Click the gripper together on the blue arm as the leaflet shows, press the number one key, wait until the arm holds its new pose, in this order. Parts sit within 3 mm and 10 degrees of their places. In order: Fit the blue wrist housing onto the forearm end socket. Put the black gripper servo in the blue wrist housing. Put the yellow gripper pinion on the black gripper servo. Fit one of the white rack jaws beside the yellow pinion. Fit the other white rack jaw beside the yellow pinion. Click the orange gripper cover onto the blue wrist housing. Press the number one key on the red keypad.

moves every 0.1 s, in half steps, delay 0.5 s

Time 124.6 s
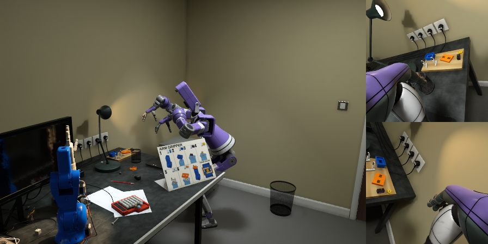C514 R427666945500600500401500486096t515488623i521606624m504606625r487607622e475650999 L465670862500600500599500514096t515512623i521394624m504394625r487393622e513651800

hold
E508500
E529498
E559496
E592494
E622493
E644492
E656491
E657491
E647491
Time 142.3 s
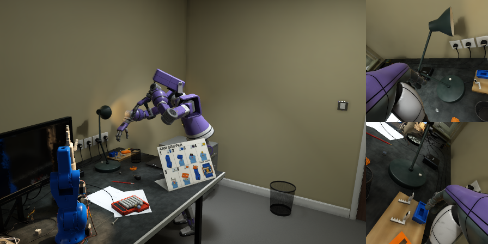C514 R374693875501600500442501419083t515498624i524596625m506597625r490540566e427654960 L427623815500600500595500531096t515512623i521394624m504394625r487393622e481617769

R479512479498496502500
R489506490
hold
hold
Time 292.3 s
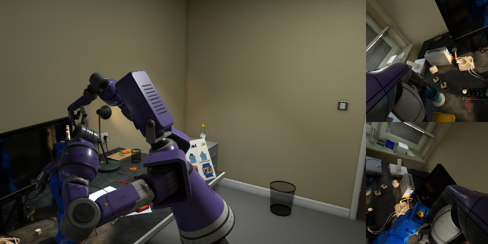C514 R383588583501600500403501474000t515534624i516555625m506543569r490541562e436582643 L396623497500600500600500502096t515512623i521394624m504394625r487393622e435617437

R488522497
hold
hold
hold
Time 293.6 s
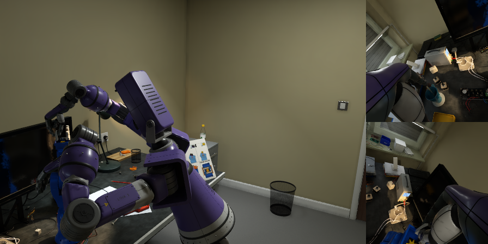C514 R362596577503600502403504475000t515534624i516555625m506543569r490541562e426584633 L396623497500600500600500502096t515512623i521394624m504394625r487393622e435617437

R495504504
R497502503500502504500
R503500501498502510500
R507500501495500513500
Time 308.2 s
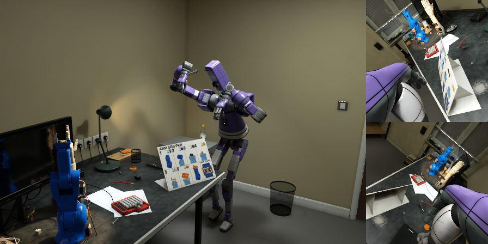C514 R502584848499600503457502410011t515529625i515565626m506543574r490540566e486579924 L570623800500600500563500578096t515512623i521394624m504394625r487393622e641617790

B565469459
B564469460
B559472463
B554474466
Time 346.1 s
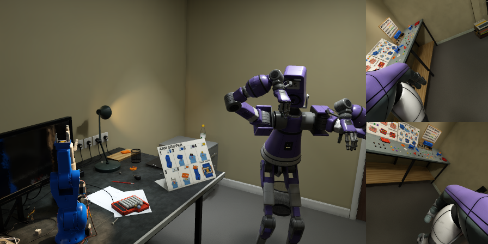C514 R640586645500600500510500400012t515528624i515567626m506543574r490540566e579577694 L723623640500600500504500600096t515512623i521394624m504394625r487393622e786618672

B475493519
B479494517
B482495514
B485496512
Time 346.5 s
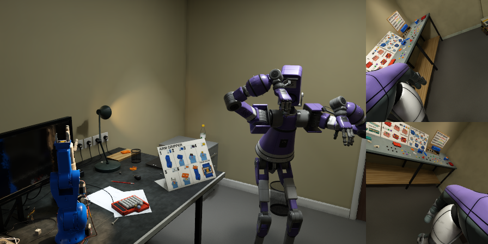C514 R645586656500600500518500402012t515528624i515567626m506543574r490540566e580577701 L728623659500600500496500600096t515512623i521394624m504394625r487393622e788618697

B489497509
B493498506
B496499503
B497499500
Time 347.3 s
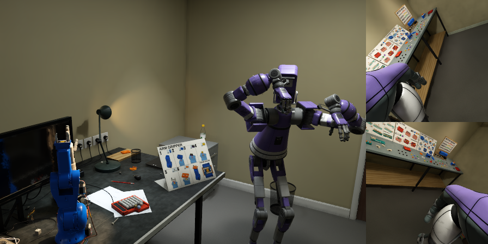C514 R649586668500600500526500403012t515528624i515567626m506543574r490540566e581577708 L732623677500600500488500599096t515512623i521394624m504394625r487393622e788617721

B462486477
B456484472
B449482468
B444480465
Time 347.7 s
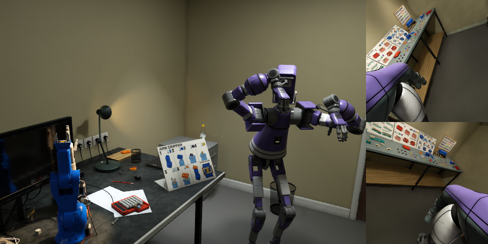C514 R646586671500600500524500403012t515528624i515567626m506543574r490540566e579577712 L729624679500600500490500599096t515512623i521394624m504394625r487393622e786617723

B441479463
B435478459
B433477457
B431476456
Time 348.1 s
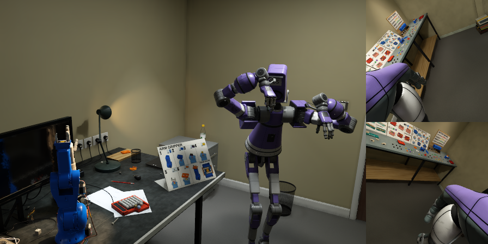C514 R630586689500600500517500401012t515528624i515567626m506543574r490540566e567577732 L714624691500600500497500600096t515512623i521394624m504394625r487393622e775617730

B429476455
B430477456
B430476456
B431476456
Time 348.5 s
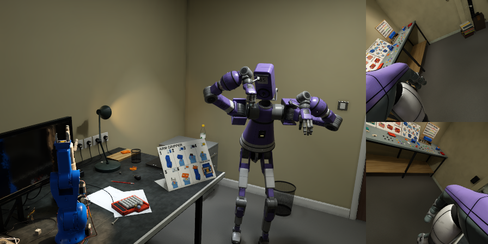C514 R609586719501600500506500400012t515528624i515567626m506543574r490540566e552577768 L692624712500600500508500600096t515512623i521394624m504394625r487393622e758617743

B433477458
B437478460
B441480463
B447482467
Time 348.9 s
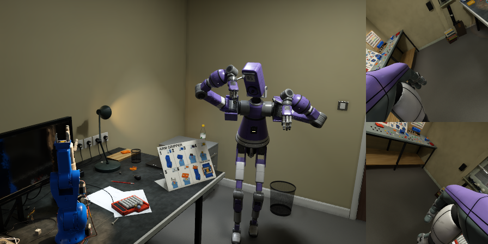C514 R590586757501600500493500400012t515528624i515567626m506543574r490540566e539577811 L671623739500600500520500598096t515512623i521394624m504394625r487393622e741617761

B454484471
B460485474
B466487478
B473490483
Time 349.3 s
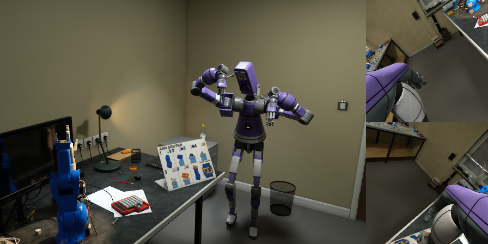C514 R575586794500600500481500402012t515528624i515567626m506543574r490540566e532577854 L654623766500600500532500595096t515512623i521394624m504394625r487393622e726617780

B481493488
B489496493
B497498496
B506496492
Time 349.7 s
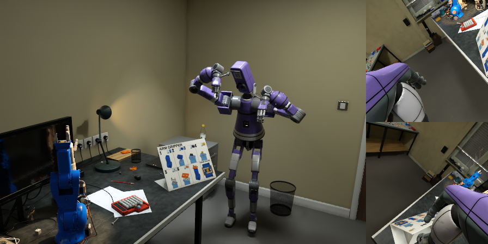C514 R569586819500600500473500404012t515528624i515567626m506543574r490540566e530577886 L645623786500600500540500592096t515512623i521394624m504394625r487393622e716617794

B515491481
B524485469
B532480457
B539475448
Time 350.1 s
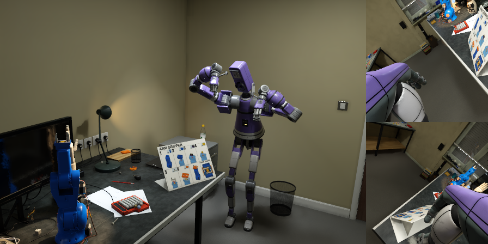C514 R567586830500600499470500405012t515528624i515567626m506543574r490540566e530577900 L642623794500600500543500591096t515512623i521394624m504394625r487393622e713617801

B545471440
B551466432
B554463427
B557461423
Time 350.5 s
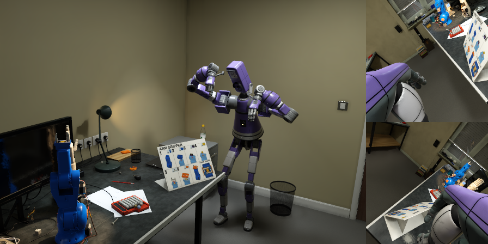C514 R556586830500600500464500407012t515528624i515567626m506543574r490540566e525577902 L628623790500600500548500588096t515512623i521394624m504394625r487393622e703617795

B558460420
B559460419
B558460421
B556462425
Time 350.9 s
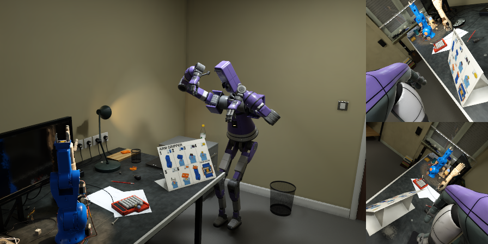C514 R523586836500600500448500415012t515528624i515567626m506543574r490540566e507577912 L587623783500600500563500578096t515512623i521394624m504394625r487393622e664617776

B553464429
B547468435
B542472442
B536477452
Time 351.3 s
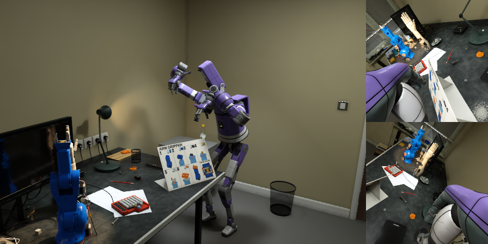C514 R483586853500600500430500429012t515528624i515567626m506543574r490540566e485577931 L533624787500600500579500561096t515512623i521394624m504394625r487393622e607617762

B530482460
B521487472
B512493484
hold
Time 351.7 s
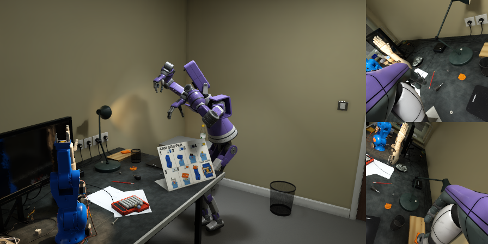C514 R452586876500600499417500444012t515528624i515567626m506543574r490540566e470577952 L488624801500600500590500544096t515512623i521394624m504394625r487393622e554617762

hold
hold
hold
hold
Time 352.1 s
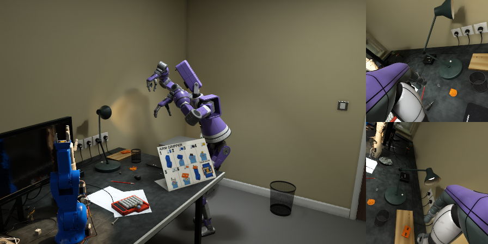C514 R438586889500600499412500453012t515528624i515567626m506543574r490540566e463577964 L466624811500600500594500534096t515512623i521394624m504394625r487393622e524617766

hold
hold
hold
Rt500497501i500504501m500500502
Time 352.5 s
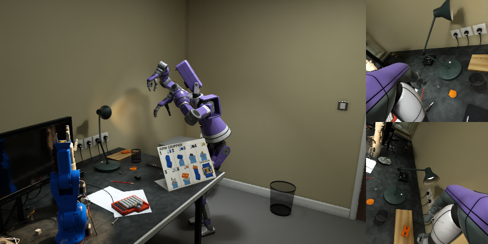C514 R439586889500600500411500453012t515528624i515567626m506543574r490540566e463577965 L466623811500600500594500534096t515512623i521394624m504394625r487393622e522617766

Rt500486502i500515502m500500516
Rt500472501i502526501m499518538
Rt500466498i506531498m499551547
Rt500472497i506524497m500556535
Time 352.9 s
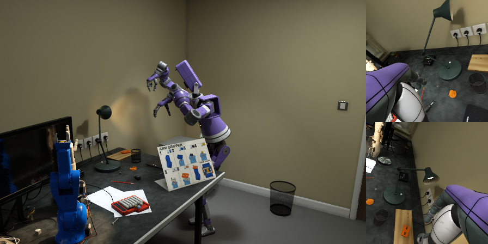C514 R439586890500600500411500454012t515528624i515567626m506543574r490540566e463577965 L466623811500600500594500534096t515512623i521394624m504394625r487393622e522617766

Ri506515497m502546513
Rm502522501
hold
Ri501500500
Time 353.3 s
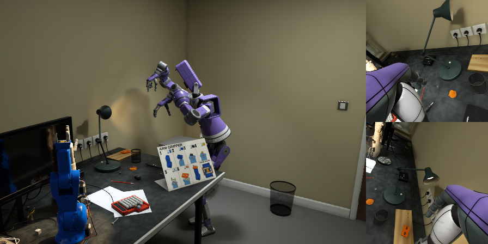C514 R439586890500600500411500454043t515510626i516586628m505549602r490540566e463577965 L466623811500600500594500534096t515512623i521394624m504394625r487393622e522617766

R496506500t500509501i501496501m500496499
R490524499i500495501
R479544496500498500500t500507501i500494501
R469564493500496500500i500496500m500499500
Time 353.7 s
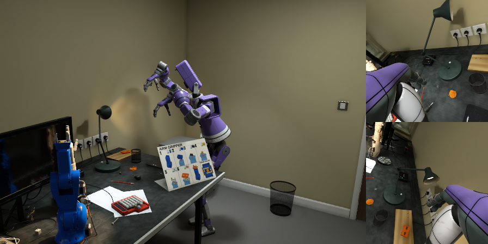C514 R439586890500600500411500454096t515488623i523606624m506604626r490540566e463577965 L466623811500600500594500534096t515512623i521394624m504394625r487393622e522617766

R459580494t500505501i500497501m500497501r500500499
R451598493500496500500t500501500i500499500m500498500r500500501
R445612492t500502500i500499500r500500501e490552517
R445616492498496502500t500502500i500498500m500498500r500500499e494548515
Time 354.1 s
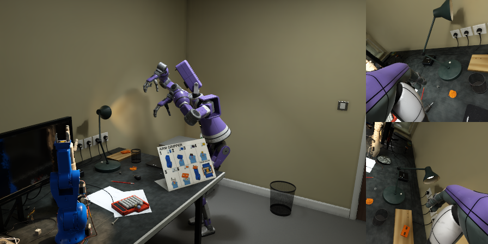C514 R437589889500600500411500453091t515496624i524601625m507601625r490540566e462578966 L466623811500600500594500534096t515512623i521394624m504394625r487393622e522617766

R443620492t500498500i500499500r500499500
R443618492r500499500
R443620492500498500500r500500501
R443618490500496500500
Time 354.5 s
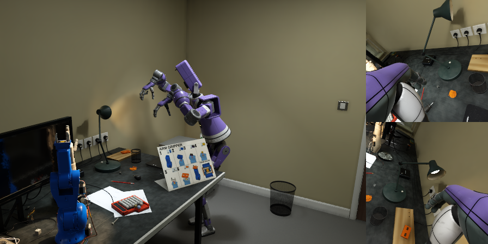C514 R428607888500600500413500451085t515499625i524598626m506599625r490540566e460587968 L466623811500600500594500534096t515512623i521394624m504394625r487393622e522617766

R441620490498496502500e487548489
R443618492e489544489
R443616492498498502500e486542479
R443620490500496502500e483546474
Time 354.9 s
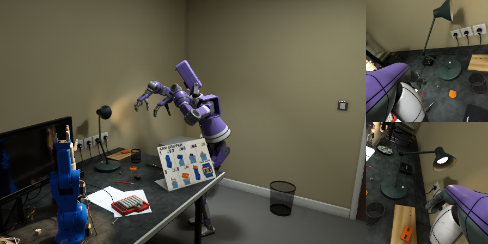C514 R417631886500600500414500450085t515497625i524597626m506597625r490540566e458598970 L466623811500600500594500534096t515512623i521394624m504394625r487393622e522618766

R441620490e482550468
R441622490498496502500e482552462
R441616490
R445614492498498502500
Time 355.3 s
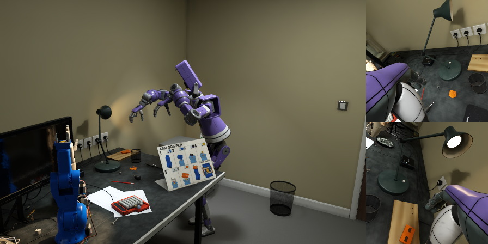C514 R405656884500600499415499447086t515497624i524597626m506597625r490540566e455608968 L466623811500600500594500534096t515512623i521394624m504394625r487393622e522617766

R449598492500498502500
R457584493500498502500
R465566494498498502500
R473548497498498502500
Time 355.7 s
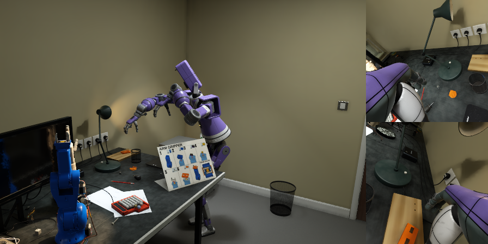C514 R393681882499600499417499445086t515497624i524597626m506597625r490540566e451618962 L466623811500600500594500534096t515512623i521394624m504394625r487393622e522618766

R481532496
hold
R498504498
hold
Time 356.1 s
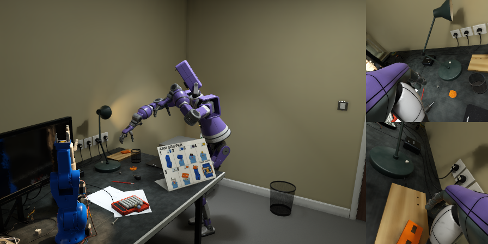C514 R384700881499600499418499443086t515497624i524597626m506597625r490540566e449628952 L466623811500600500594500534096t515512623i521394624m504394625r487393622e522618766

hold
R498514500e499500494
R498530500
R500546500
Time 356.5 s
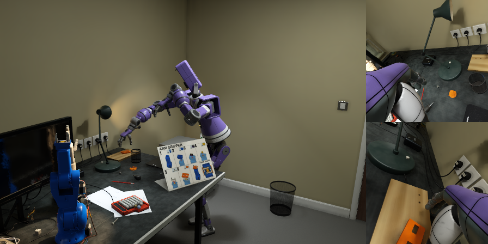C514 R380706880499600499418498443086t515497624i524597626m506597625r490540566e448632947 L466623811500600500594500534096t515512623i521394624m504394625r487393622e522618766

R500554500
R500554502
R500544500
R498530500
R500516500
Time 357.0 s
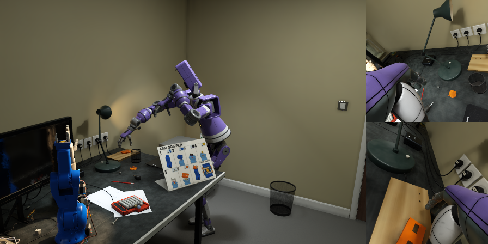C514 R380709880498600499418498443086t515497624i524597626m506597625r490540566e448633946 L466623811500600500594500534096t515512623i521394624m504394625r487393622e522618766

R500508500
hold
hold
hold
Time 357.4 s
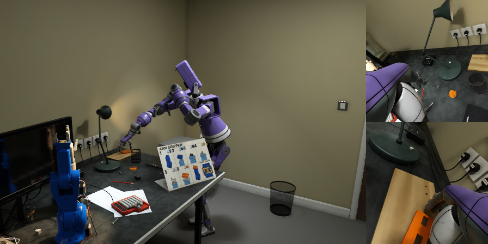C514 R380719880498600499418498443086t515497624i524597626m506597625r490540566e449639942 L466623811500600500594500534096t515512623i521394624m504394625r487393622e522618766

Rt500505500i500497500m500495500
hold
Ri500497500m500495500
Rt500505500i500497500m500495500
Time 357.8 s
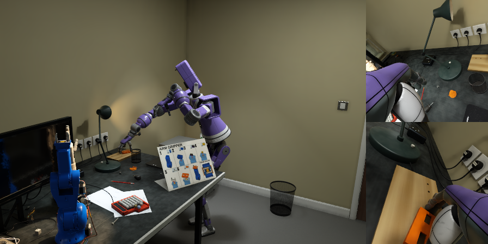C514 R380721880498600499418498443086t515497624i524597626m506597625r490540566e449640941 L466623811500600500594500534096t515512623i521394624m504394625r487393622e522618766

Rt500505500i500497500m500495500
Rt500505500i500497500m500495500
Rt500505500i500497500m500495500
Rt500501500i500497500m500501500
Ri500497500m500501500
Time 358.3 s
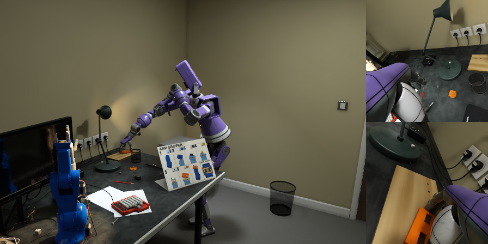C514 R380721880498600499418498443078t515500624i523593626m506592625r490540566e449640941 L466623811500600500594500534096t515512623i521394624m504394625r487393622e522618766

Ri500497500
Rt500507501i500499500m500497500r500500499
Rt500513500i500497500m500494499r500500497
Rt501518500i500495500m500492499
Rt501517500i500494500r500500497
Ri500493500m500492499r500500497
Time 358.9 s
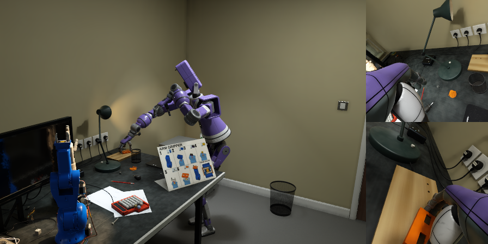C514 R380721880498600499418498443073t515502624i523589626m506590626r490540566e449640941 L466623811500600500594500534096t515512623i521394624m504394625r487393622e522618766

hold
Ri499493500r500500497
Rr500500497
hold
R498498500r500501497
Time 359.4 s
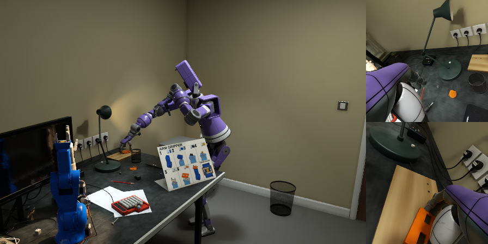C514 R380721880498600499418498443070t515504624i524589626m506589625r490540563e449640941 L466623811500600500594500534096t515512623i521394624m504394625r487393622e522618766

R498490500
R500474500
R502456502r500501499
R506438501e495460531
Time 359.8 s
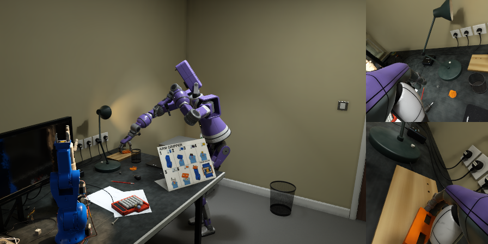C514 R380721880498600499418498443070t515504624i523588625m507588625r490540560e449640941 L466623811500600500594500534096t515512623i521394624m504394625r487393622e522618766

R512420503e496450539
R525402503500498500500r500501499e500444550
R539392508e507444562
R551382508e513442565
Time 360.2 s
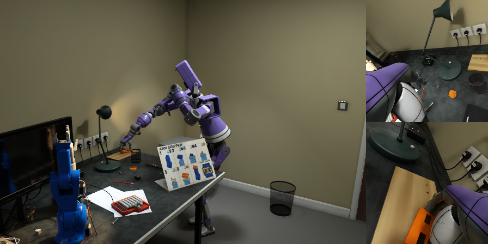C514 R380719880498600499418498443070t515504624i523588625m507588625r490541557e449639942 L466623811500600500594500534096t515512623i521394624m504394625r487393622e522618766

R555380510e517446559
R557380510e518446552
R557384510e519450546
R557382510e518450538
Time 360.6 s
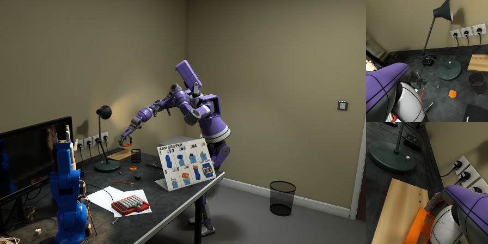C514 R383703881498600499418497442070t515504624i523588625m507588625r490542556e449630950 L466623811500600500594500534096t515512623i521394624m504394625r487393622e522617766

R557380510e520450534
R557382510
R555382510
R555384510
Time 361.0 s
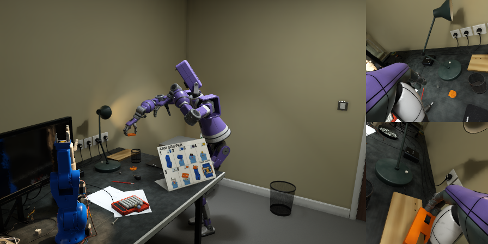C514 R394679883497600498418497442070t515504624i523588625m507588625r490543555e452619962 L466624811500600500594500534096t515512623i521394624m504394625r487393622e522617766

R557378510
R557382510e515450506 Le500498500
R557382510e514444502
R555382510
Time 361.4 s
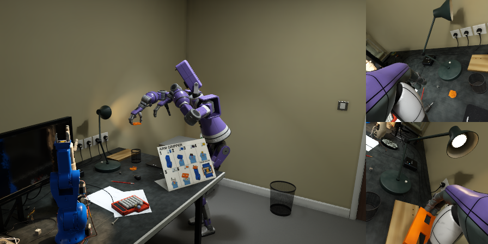C514 R405654885497600498418496442070t515504624i523588625m507588625r490543555e456609970 L466623811500600500594500534096t515512623i521394624m504394625r487393622e522617766

R555380508
R557382508
R555386508
R549396509e512448485
